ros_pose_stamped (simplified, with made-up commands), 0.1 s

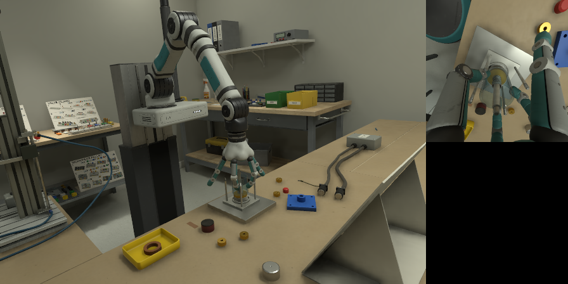R 610 -115 92, 0 0 -100, 85 -53 0, 50, tips 0 -33 146, 98 -32 141, 20 26 147, -19 27 146, -98 -32 141. Camera 1165 -801 465, -68 70 -25, 73 68 -8
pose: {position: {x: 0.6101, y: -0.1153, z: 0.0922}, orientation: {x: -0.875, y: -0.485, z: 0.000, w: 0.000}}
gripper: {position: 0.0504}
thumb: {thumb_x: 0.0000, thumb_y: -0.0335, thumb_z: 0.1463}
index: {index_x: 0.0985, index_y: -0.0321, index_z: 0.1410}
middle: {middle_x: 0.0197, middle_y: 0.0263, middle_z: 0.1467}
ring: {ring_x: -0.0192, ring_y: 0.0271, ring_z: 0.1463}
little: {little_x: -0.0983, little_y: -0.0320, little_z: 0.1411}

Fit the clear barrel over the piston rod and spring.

pose: {position: {x: 0.6098, y: -0.1151, z: 0.0770}, orientation: {x: -0.875, y: -0.485, z: -0.001, w: 0.000}}
gripper: {position: 0.0354}
thumb: {thumb_x: 0.0000, thumb_y: -0.0207, thumb_z: 0.1417}
index: {index_x: 0.1002, index_y: -0.0326, index_z: 0.1404}
middle: {middle_x: 0.0132, middle_y: 0.0155, middle_z: 0.1426}
ring: {ring_x: -0.0118, ring_y: 0.0188, ring_z: 0.1423}
little: {little_x: -0.1000, little_y: -0.0325, little_z: 0.1406}
